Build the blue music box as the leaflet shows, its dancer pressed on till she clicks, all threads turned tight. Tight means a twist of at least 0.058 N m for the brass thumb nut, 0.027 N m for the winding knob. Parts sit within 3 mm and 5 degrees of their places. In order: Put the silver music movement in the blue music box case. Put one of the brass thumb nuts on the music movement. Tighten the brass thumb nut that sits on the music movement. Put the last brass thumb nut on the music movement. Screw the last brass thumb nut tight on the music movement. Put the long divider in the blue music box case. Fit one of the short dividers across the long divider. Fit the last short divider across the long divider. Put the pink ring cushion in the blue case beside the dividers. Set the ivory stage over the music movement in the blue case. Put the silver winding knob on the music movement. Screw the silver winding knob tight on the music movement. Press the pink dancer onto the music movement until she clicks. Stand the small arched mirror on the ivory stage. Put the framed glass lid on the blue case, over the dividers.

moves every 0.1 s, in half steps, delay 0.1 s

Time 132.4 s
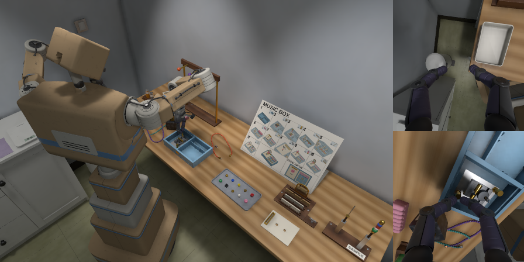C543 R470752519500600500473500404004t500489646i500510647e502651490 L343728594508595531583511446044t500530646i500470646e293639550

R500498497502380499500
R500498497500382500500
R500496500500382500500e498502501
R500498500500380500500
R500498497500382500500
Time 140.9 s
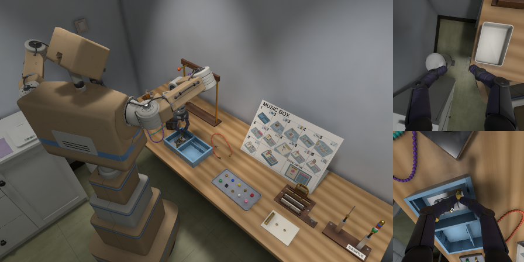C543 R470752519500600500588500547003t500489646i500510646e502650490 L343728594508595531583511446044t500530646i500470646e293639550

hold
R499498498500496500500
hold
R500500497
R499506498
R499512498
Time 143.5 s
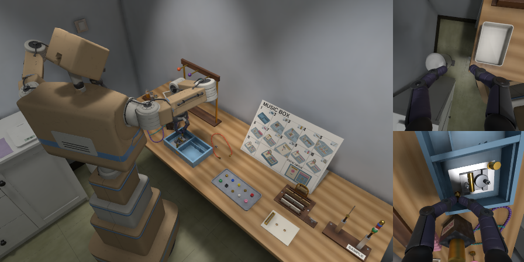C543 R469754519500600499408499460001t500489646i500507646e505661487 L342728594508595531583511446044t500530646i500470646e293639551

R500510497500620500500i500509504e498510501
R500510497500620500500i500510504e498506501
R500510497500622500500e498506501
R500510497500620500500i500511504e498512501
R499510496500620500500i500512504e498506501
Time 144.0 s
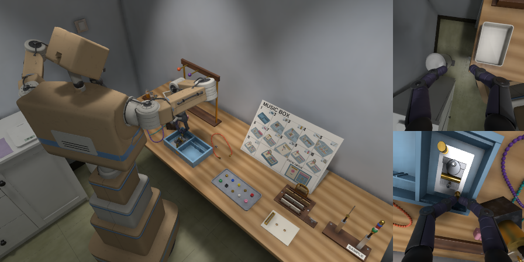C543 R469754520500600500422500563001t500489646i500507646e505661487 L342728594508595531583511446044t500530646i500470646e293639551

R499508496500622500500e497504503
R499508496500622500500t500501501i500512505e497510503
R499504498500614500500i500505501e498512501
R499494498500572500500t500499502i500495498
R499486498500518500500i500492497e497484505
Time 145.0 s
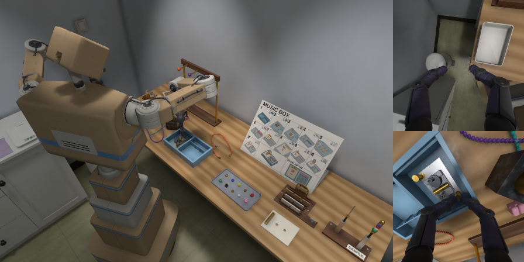C543 R470752519500600500474500596004t500489647i500511647e504658488 L343728594508595531583511446044t500530646i500470646e293638551

R500498497500382500500
R500498497500380500500
R499498498500380500500
R500498497500380500500
R499498498501382502500
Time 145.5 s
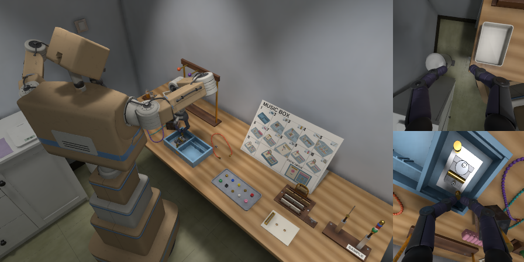C543 R470752519500600499402500520004t500489646i500510647e504655489 L343728594508595531583511446044t500530646i500470646e293639550

R500498497501380502500e494484505
R500498497502380499500
R500496497502384499500
R499496498500380500500
R500498497500382500500
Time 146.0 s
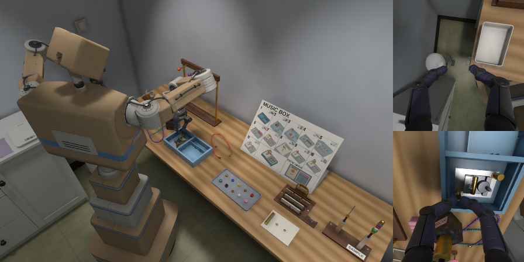C543 R470752519500600500438500422004t500489646i500510647e503652490 L343728594508595531583511446044t500530646i500470646e293639550

R500498497500382500500e495502504
R500498497500384500500
R499498498500382500500
R499496498500382500500e500502503
R500498497500380500500
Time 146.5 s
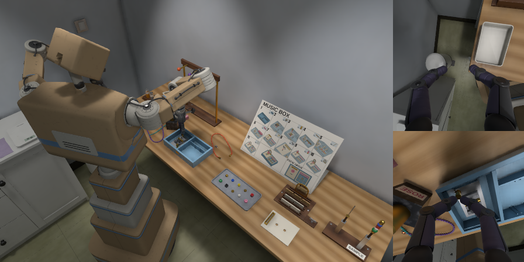C543 R470752519500600499541499409004t500489646i500510647e502651490 L343728594508595531583511446044t500530646i500470646e293639550

R500500497501382502500
R500498500503380500500e502500499
R500496500502384499500
R500498497500380500500
R500496497500380500500
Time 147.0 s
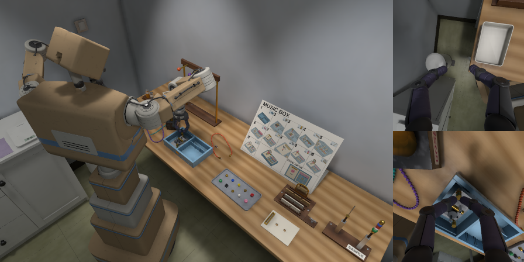C543 R470752520500600500600500494004t500489646i500510647e502651490 L343729594508595531583511446044t500530646i500470646e293639551

R499496498500390500500
R499498498500432500500
R499498498500474500500
hold
hold
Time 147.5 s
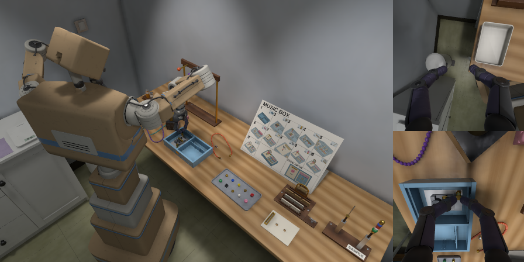C543 R470752520500600500576500565004t500489646i500510647e501648491 L343728594508595531583511446044t500530646i500470646e293639551

R500506497
R500512497
R500512497500504500500
R499510498500514500500
R497508497500552500500
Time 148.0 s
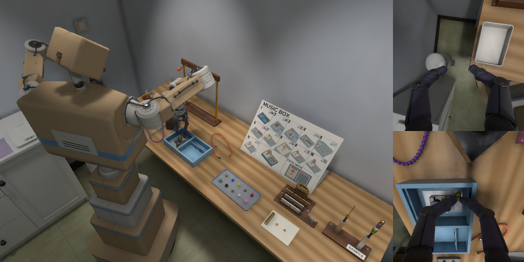C543 R470754520500600500577500564004t500489646i500510646e501650491 L343728594508595531583511446044t500530646i500470646e293639551

R499506496501594502500t500501500
R499506496501614502500
R499506496498620501500
R499506496498618501500e503518500
R499506496500618500500
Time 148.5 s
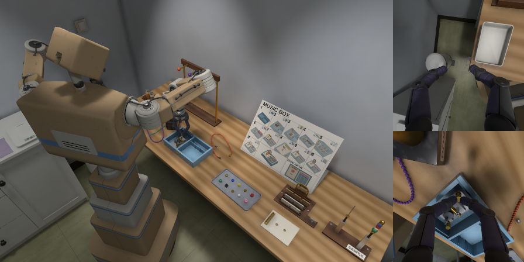C543 R470754520500600500599500489004t500489646i500510646e503653490 L342728594508595531583511446044t500530646i500470646e293639551

R499506496500622500500
R499506496500620500500
R497506497500622500500e502520499
R497506497500620500500
R497506497501620502500
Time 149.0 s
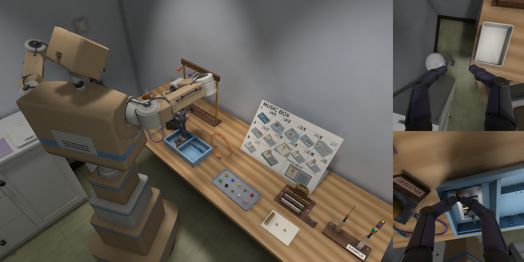C543 R470754520501600500537500407004t500489646i500510646e504657489 L343728594508595531583511446044t500530646i500470646e293639551

R497506497501620502500e500514500
R497506497500620500500
R497506497500620500500i500500502
R497506497500620500500
R497506497501622502500
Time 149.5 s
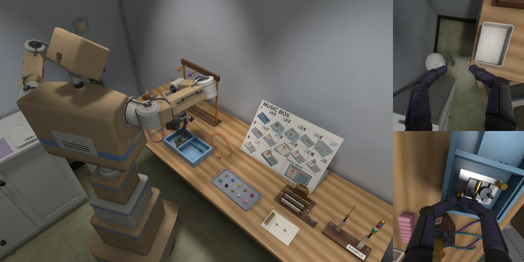C543 R470754519501600500435500424004t500489646i500510646e504660488 L342728594508595531583511446044t500530646i500470646e293639551

R499506498501620502500e497510503
R499506498500622500500e494496508
R499506498500620500500t500502500i500502502
R499506498500620500500
R500506497500620500500e498504501
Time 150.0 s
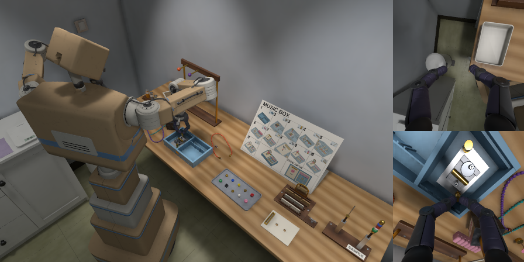C543 R469754519500600500403500523003t500488646i500509646e505661488 L342728594508595531583511446044t500530646i500470646e293639551

R500506497500620500500t500503499
R500506497500620500500t500503499i500503501e498506501
R500506497501620502500t500503499
R500506497501618502500t500503499i500503501e500500500
R500504497500612500500t500503499
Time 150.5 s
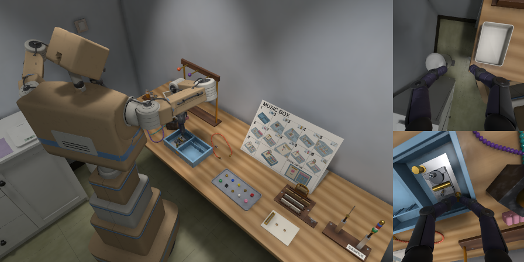C543 R470754520500600500476500597004t500489646i500509646e505662487 L342728594508595531583511446044t500530646i500470646e293639551

R500496497500570500500i500503501
R500486497500520500500
R499486498500458500500i500502501
R497490497500408500500t500499500i500499500e495480507
R497494497500386500500
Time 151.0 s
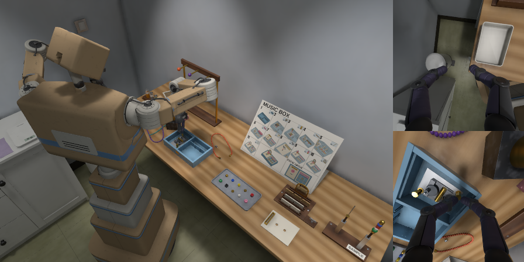C543 R470753520500600500515500599004t500491645i500512647e505661487 L343728594508595531583511446044t500530646i500470646e293639551

R500496497500380500500i500498499
R500498497500382500500t500499500
R500498497500384500500
R500498497500380500500e494484508
R499498498500380500500
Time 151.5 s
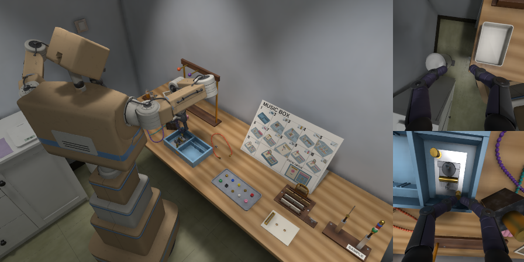C543 R470753519500600500420500560004t500490646i500510647e504658488 L343728594508595531583511446044t500530646i500470646e293639550

R499496498500380500500
R500498497500382500500
R500498497500382500500
R500498497500382500500
R499496498500382500500
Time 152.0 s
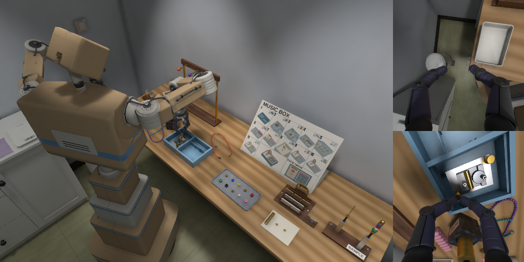C543 R470753519500600500410500456004t500490646i500510647e503654489 L343728594508595531583511446044t500530646i500470646e293639551

R500498497500380500500
R500498497502380499500
R499496498502382499500e489486509
R499496498500382500500
R500498497500382500500e498500501
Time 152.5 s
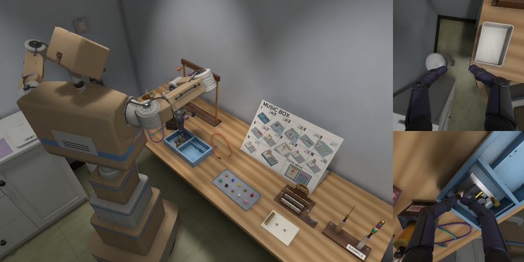C543 R470752519501600500500500400004t500490646i500510647e502651490 L343728594508595531583511446044t500530646i500470646e293639551

R500498497500382500500
R500498497500380500500
R500498500500382500500e503504500
R500498500500380500500
R500498497500382500500
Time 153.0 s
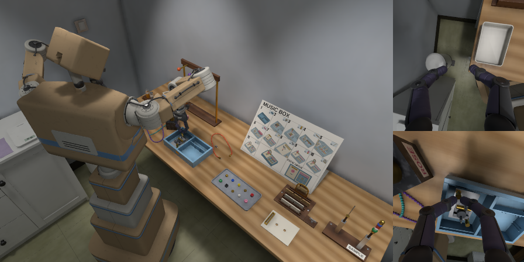C543 R470752520500600500589500454004t500490646i500510647e502651490 L342728594508595531583511446044t500530646i500470646e293638551

R500498497500382500500
R499496498500382500500
R499496498500388500500
R500498497500430500500
hold
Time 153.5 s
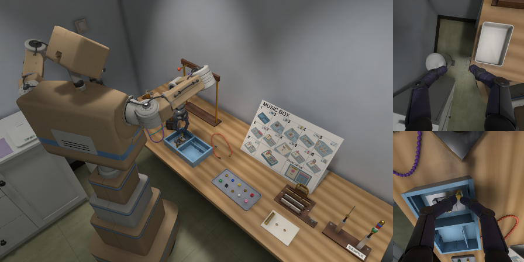C543 R470752519500600500583500556004t500490646i500510647e501649491 L343728594508595531583511446044t500530646i500470646e293638551

hold
R499498498500500500500
hold
hold
R500504497
R499512496
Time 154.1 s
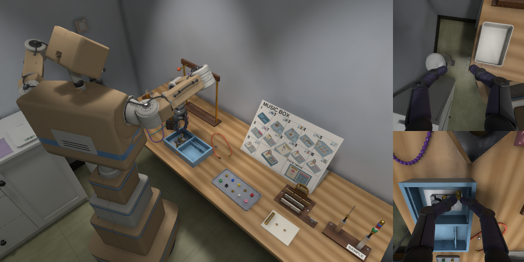C543 R470753520500600500576500565004t500490646i500510647e501648491 L343728594508595531583511446044t500530646i500470646e293638551

R499512498501504502500
R499508498501514502500
R497508497500554500500
R497506497498594501500i500501502
R499506496498614501500
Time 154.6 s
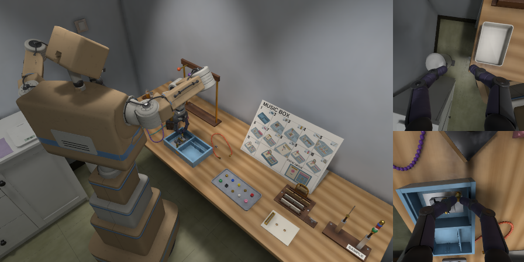C543 R470754520500600501586499551003t500489646i500509645e501650491 L342728594508595531583511446044t500530646i500470646e293638551

R499506496500618500500t500500501
R498506494500620500500
R498508494501618502500i500502503e503518500
R496508495501618502500
R496508495500620503500
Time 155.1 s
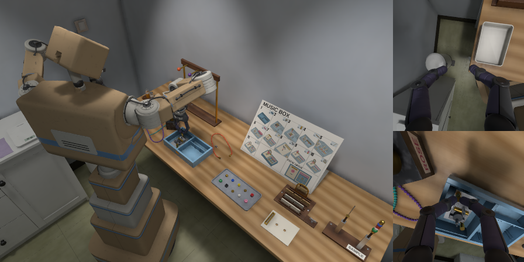C543 R470754520501600501586500449003t500489646i500509645e503654490 L343728594508595531583511446044t500530646i500470646e293638551

R496508495498622501500
R496508495498620501500
R496508498501620502500i500503503
R496508498501622502500t500501499e498514501
R496508498500620500500e497514503
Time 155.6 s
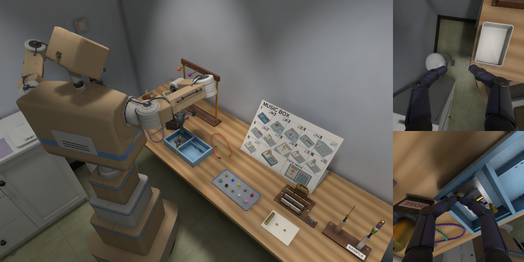C543 R470754519501600500494500400003t500489647i500509646e504659488 L343728594508595531583511446044t500530646i500470646e293638551

R496508498500620500500i500504503e497518503
R497508500501618502500i500505503
R497508500501620502500
R499508498500622500500e497510503
R499508498500622500500i500506504e495504504
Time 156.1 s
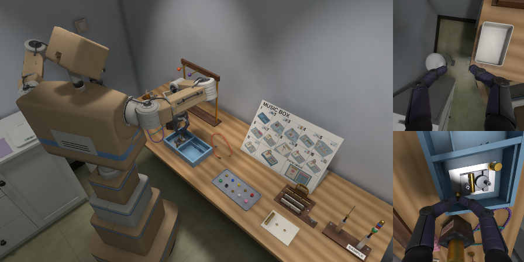C543 R470754519500600500409500459002t500489646i500508646e505662487 L342728594508595531583511446044t500530646i500470646e293638551

R499508498500618500500i500507504e497508503
R500508497500618500500t500502500e498510501
R500508497500622500500i500509504e498506501
R500508497500620500500e497506503
R500508497500620500500i500509503e497510503
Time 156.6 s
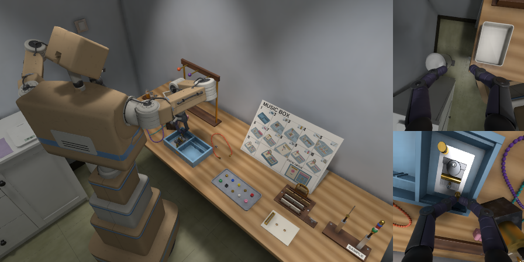C543 R469754520500600500422500562001t500489646i500508646e505662488 L342728594508595531583511446044t500530646i500470646e293638551

R500506497500620500500i500506501e500504500
R497504497501620502500i500504500e498502501
R496502498501610502500t500499501i500499499
R496494498501572502500t500498501i500495498
R497484500500520500500i500494498
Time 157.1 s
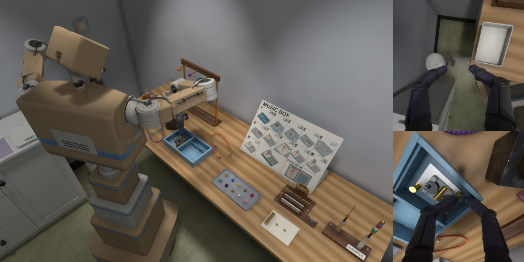C543 R470755519500600500518500598007t500492645i500516649e505662487 L343728594508595531583511446044t500530646i500470646e293638551

R499484498500462500500t500498501
R499490498500416500500t500499500
R497494497500394500500e497484505
R499496498500394500500
R500498497500394500500
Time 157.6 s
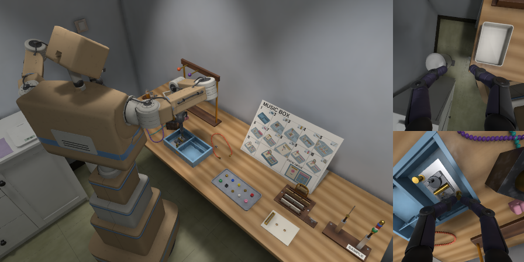C543 R469753519500600500478500598004t500489646i500511647e505660488 L343728594508595531583511446044t500530646i500470646e293638551

R500498497500392500500
R500498497500392500500e495484504
R499498498500392500500
R499496498500392500500
R497498497500390500500
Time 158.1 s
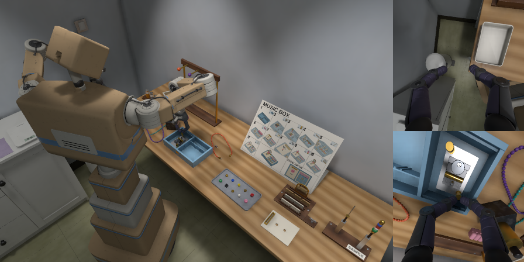C543 R470753519500600500406500535004t500489646i500510647e504656489 L343728594508595531583511446044t500530646i500470646e293638551

R500498497500392500500
R500498497500400500500
R500496497500438500500
hold
R500498497500496500500
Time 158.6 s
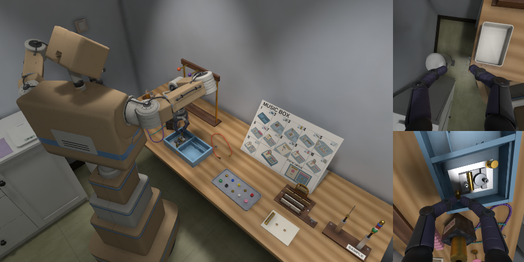C543 R469752519500600499413500451004t500489646i500510647e503655489 L343728594508595531583511446044t500530646i500470646e293638551

hold
hold
R502506499
R503514497503502500500
R503516497503504500500
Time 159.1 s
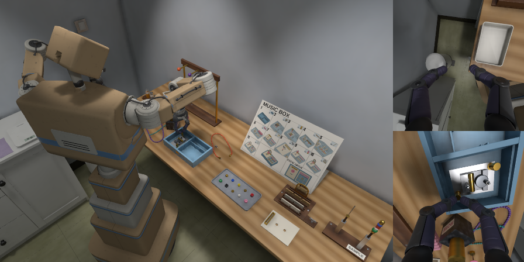C543 R470754519500600499414500450004t500489646i500510647e503655489 L343728594508595531583511446044t500530646i500470646e293638551

R500514497502512499500
R500512497500548500500
R500510497500588500500
R500510497500608500500
R500508497500610500500e498516501
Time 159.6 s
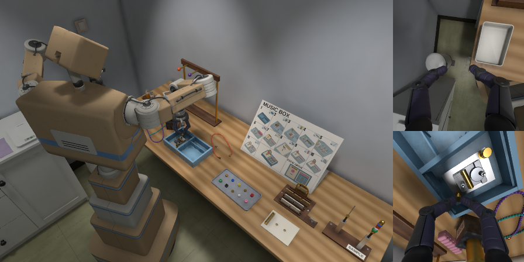C543 R470755519501600501400501491005t500489646i500511646e504658488 L342728594508595531583511446044t500530646i500470646e293638551

R502508496498612501500e498512501
R500504497500610500500t500502500i500495499
R501504502500610500500t500503500
R503506503500614500500t500503499i500496499
R505506503499614498500t500504499i500496499
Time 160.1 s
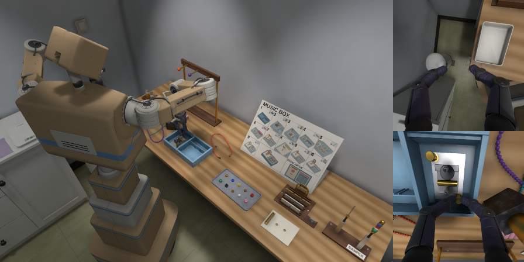C543 R469755519499600500439499579006t500488647i500511647e505661487 L342728594508595531583511446044t500530646i500470646e293638551

R510506502497614497500e495512504
R510506499497614497500t500504499e495510504
R509504498497604497500e497510503
R506490495499568498500t500503499e497492505
R505476493e501476502
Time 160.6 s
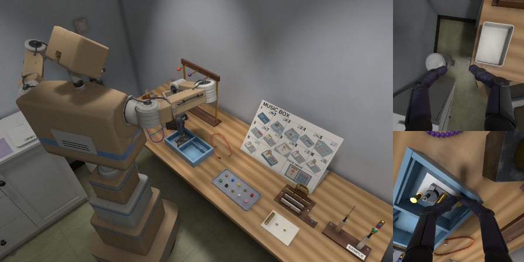C543 R469756520500600500530500595002t500491646i500510647e505664487 L342729594508595531583511446044t500530646i500470646e293638551

R502470496500506500500t500500499e500474503
R499474496t500498500i500499499
R497484497i500501500
Ri500502500
hold
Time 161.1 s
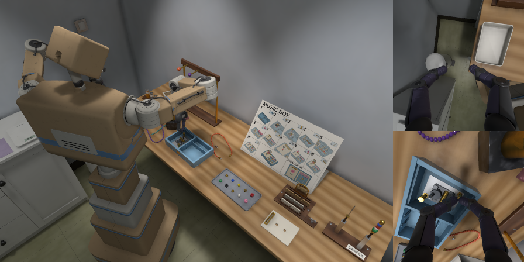C543 R470751519500600499535501594001t500490646i500508646e505660487 L343728594508595531583511446044t500530646i500470646e293638551

hold
R500488497500498500500t500495500i500505500
R502478499500494500500e498478504
R507472496499480498500e497464503
R516472494500466497500e502466496
R525476492497452497500e503462495
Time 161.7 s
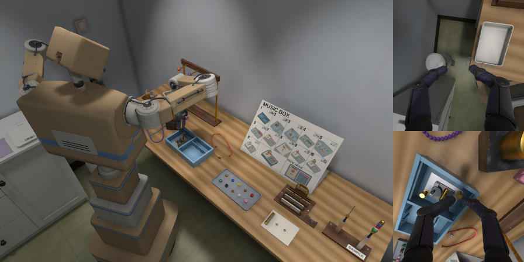C543 R471747519500600499529501596011t500485646i500513646e505655487 L343728594508595531583511446044t500530646i500470646e293638551

R532484491497444497500e503468492
R533490493497440497500
R533494490495438497500
R532496491495442497500
R532498491496446498500
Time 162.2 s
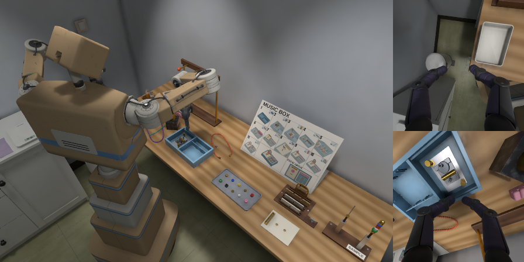C543 R479744517504600498478503598012t500485646i500514646e507649484 L343728594508595531583511446044t500530646i500470646e293638551

R529500491496454498500
R525500492499464498500
R519500494499476498500
R515498495499486498500
R507498496499494498500
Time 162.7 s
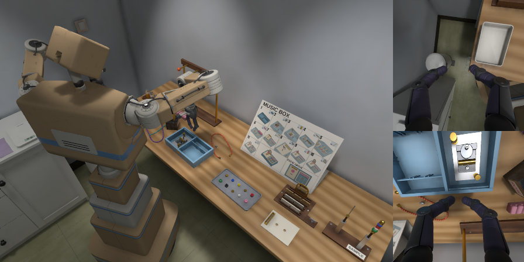C543 R486744516506600497444506582012t500485646i500514646e509648480 L343728594508595531583511446044t500530646i500470646e293638551

R500498497500498500500
hold
hold
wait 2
B500497496
B502489484
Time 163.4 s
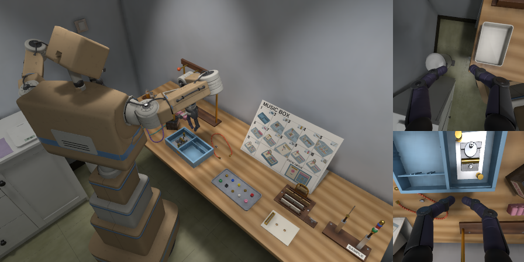C543 R487744516506600496441506581012t500485646i500514646e509648480 L343728594508595531583511446044t500530646i500470646e293638551

B503479467
R507500496 B504468451
B505461440
B506457434
B505458436
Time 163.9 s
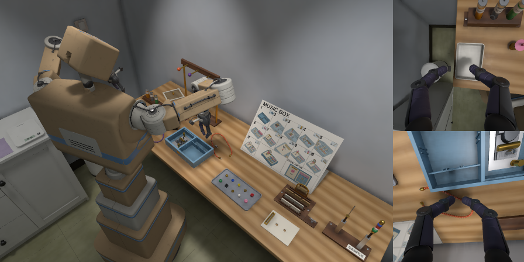C543 R507744498506600495453507588012t500485646i500514646e524648459 L375728595513595530575510435044t500530646i500470646e320638559

B505462441
B504469451
B503477464
B502489483
hold
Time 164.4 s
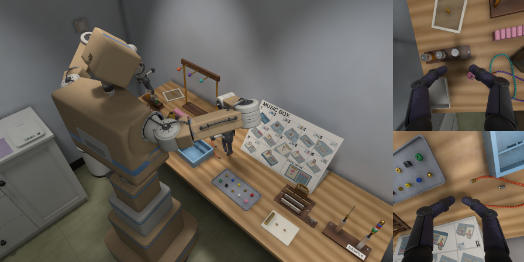C543 R531744467504600495471506596012t500485646i500514646e540648427 L420728589518595527561511421044t500530646i500470646e359638565

hold
hold
hold
R514496488500494500500 L502496496
R529492478500484500500
